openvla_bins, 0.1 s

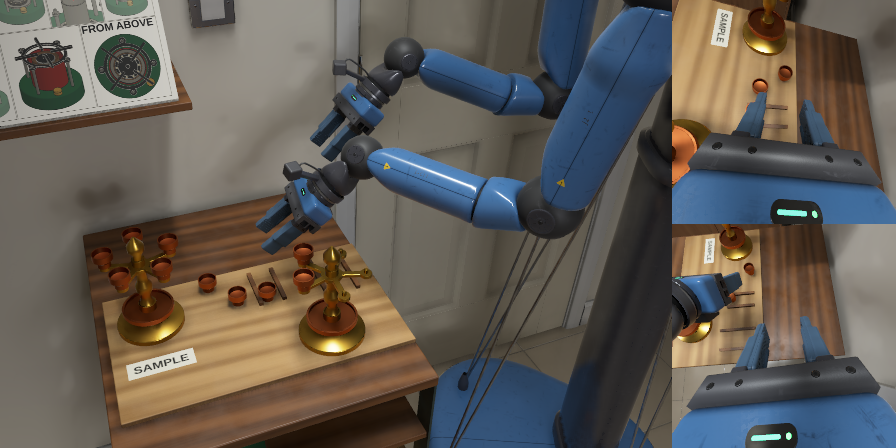R -23 -151 1297, -67 71 22, -41 -61 68, 45. L -121 21 1204, -75 60 28, -25 -65 71, 48. Base. Camera 845, 0 -81 -59

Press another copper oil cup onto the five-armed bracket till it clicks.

128 128 128 128 128 128 122 126 142 127 123 128 121 129 128 128 128
